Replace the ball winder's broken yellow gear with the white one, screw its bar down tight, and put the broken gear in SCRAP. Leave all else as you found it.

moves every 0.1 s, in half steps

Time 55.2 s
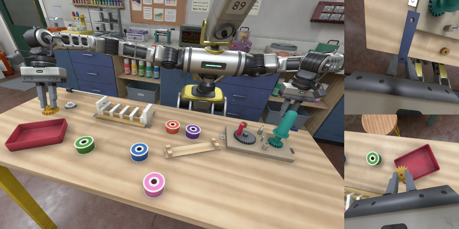C534 R397576360506590457401501488018e426540447 L621586382500600500403500526021e679540424

R455546502
R476532501500502502500
R490516501
hold
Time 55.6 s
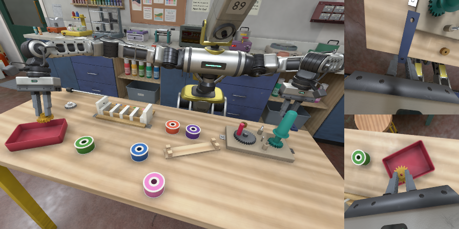C534 R391583360505590457401500489018e426542445 L621586382500600500403500526021e679540424

hold
hold
R501510490
R502522482
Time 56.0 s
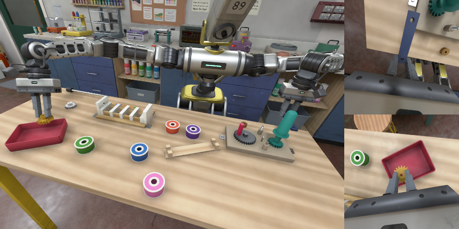C534 R391585359505590457401500489018e427542444 L621586382500600500403500526021e679540424

R502540482
R504550488
R503546494
R500534498
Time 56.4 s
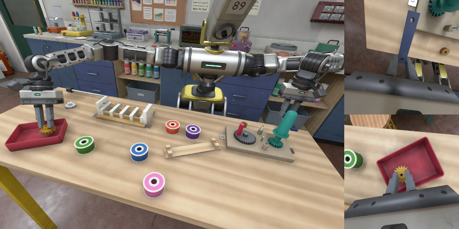C534 R391594357505590457401500489018e427544442 L621586382500600500403500526021e679540424

R500524500
R500518502500500500520
hold
R500502500
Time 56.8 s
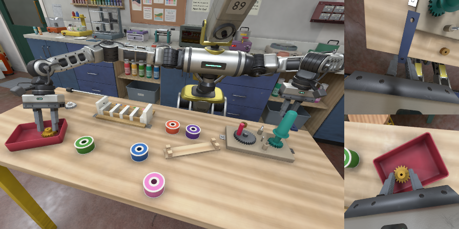C534 R391598357505590457401500489038e426545442 L621586382500600500403500526021e679540424

hold
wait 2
R500484500
R500466500
R499448506
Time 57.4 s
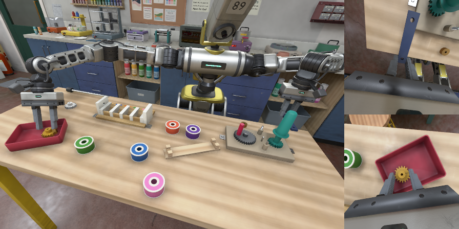C534 R391594357505590457401500489038e427544442 L621586382500600500403500526021e679540424

R498442512
R498454516
R498472518
R497478526
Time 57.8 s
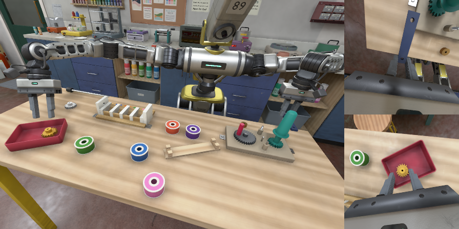C534 R391584360505590457401500489038e426542445 L621586382500600500403500526021e679540424

R497476538
R496484562
R493492584
R492498598
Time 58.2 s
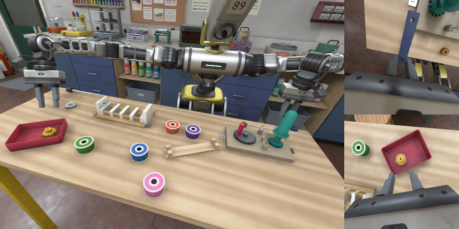C534 R390581373505590456401500489038e424547457 L621586382500600500403500526021e679540424

R491500602
R491502604
R491504602
R492512596e514562546
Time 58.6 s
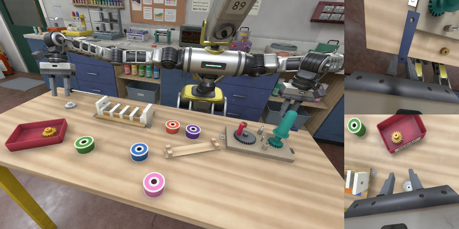C534 R388581395504590456401500489038e426560472 L621586382500600500403500526021e679540424

R493522586
R494530564
R496530544
R499524526
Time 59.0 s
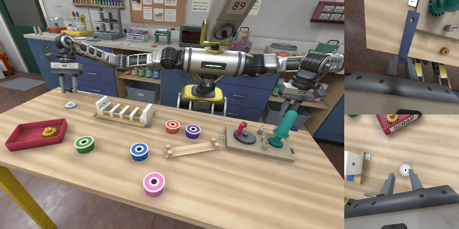C534 R386586410505590456401500489038e429570479 L621586382500600500403500526021e679540424

R498516516
R499508506
hold
R500500500
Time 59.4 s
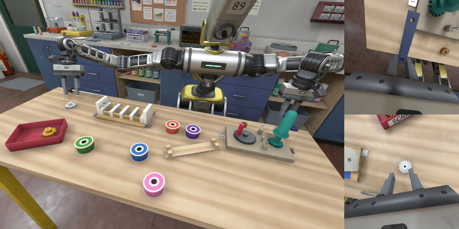C534 R386588412505590457401500489038e430572481 L621586382500600500403500526021e679540424

hold
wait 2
R495508489
R492518481
R491526479
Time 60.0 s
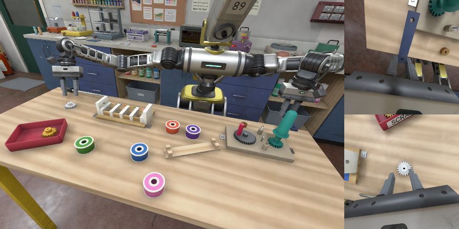C534 R385590410505590457401500489038e429571480 L621586382500600500403500526021e679540424

R490528481
R494526485
R497524492
R499520496
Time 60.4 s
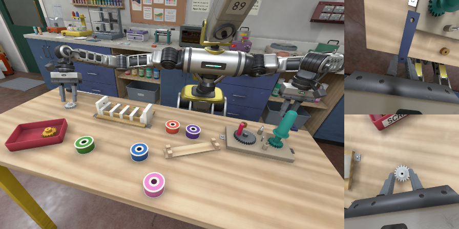C534 R384596407505590457401500489038e429570479 L621586382500600500403500526021e679540424

R498516498e502510498
R500508500
hold
hold
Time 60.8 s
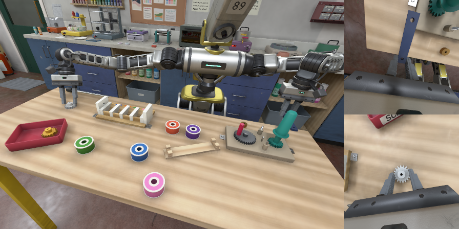C534 R384598406505590457401500489038e429571479 L621586382500600500403500526021e679540424

R500500500500500500462
hold
hold
hold
R500498500
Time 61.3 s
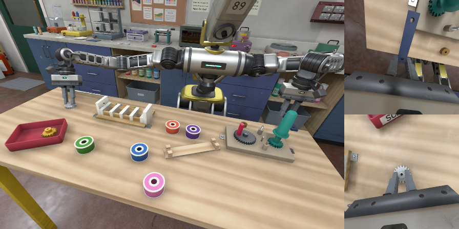C534 R384598406505590457401500489018e429571479 L621586382500600500403500526021e679540424

R500488500
R500476500
R500464500
R500456500
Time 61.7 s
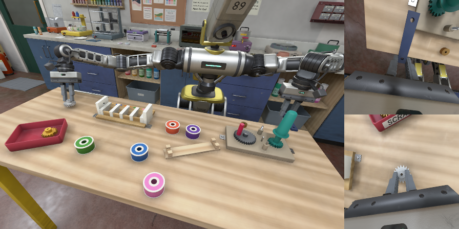C534 R384593406505590457401500489018e428570478 L621586382500600500403500526021e679540424

R500460500
R500470500
R500484500
hold
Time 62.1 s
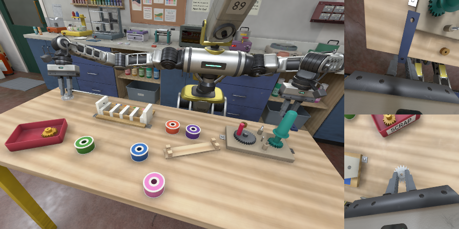C534 R384587406505590457401500489018e428567477 L621586382500600500403500526021e679540424

hold
hold
R508486497500498500500
R519470494500496500500
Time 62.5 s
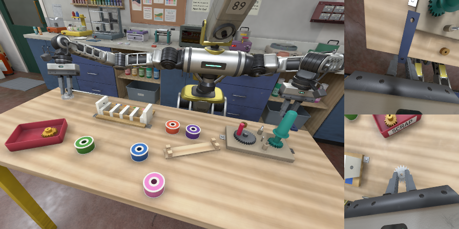C534 R385585406505590457401500488018e427567477 L621586382500600500403500526021e679540424

R540452489500494500500
R558444485500492498500e497498490
R567456482500490500500
R565474482500490500500
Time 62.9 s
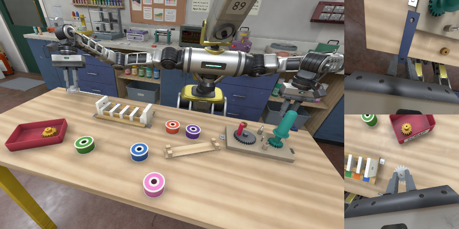C534 R397575403507590457402499482018e427566475 L621586382500600500403500526021e679540424

R552488488500488498500
R539496491500484498500
R544500487500484500500
R559500483500486500500
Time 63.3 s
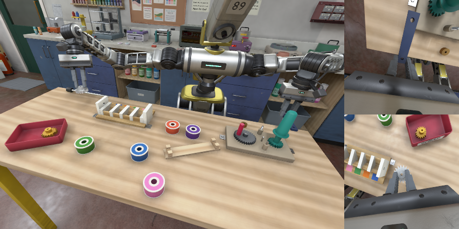C534 R408574400512590458404500471018e427566476 L621586382500600500403500526021e679540424

R579500480498486498500e502510500
R596500476498484498500e501508496
R604498473500484500500e499500496
R606498473500484500500e496486487
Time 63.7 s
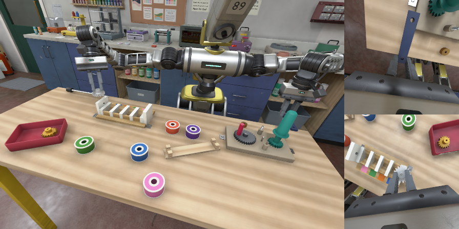C534 R429574395517590460408500461018e427567475 L621586382500600500403500526021e679540424

R606500473500482498500e494482485
R607500471500482498500
R607498471500484500500
R608498472498484500500
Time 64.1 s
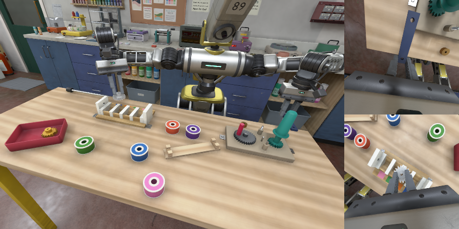C534 R452574389522590463414500450018e425561471 L621586382500600500403500526021e679540424

R608500472498482498500
R607498471500482498500
R607498471500482498500
R607498471498484500500e504434440
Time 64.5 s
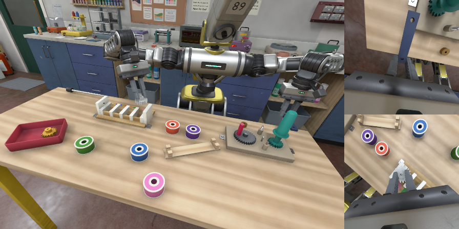C534 R476574383527590466421501438018e424550461 L621586382500600500403500526021e679540424

R607498471498484500500e511428433
R607498471498482500500e520426426
R607500471500482498500e529430419
R607498471498484498500e537436416
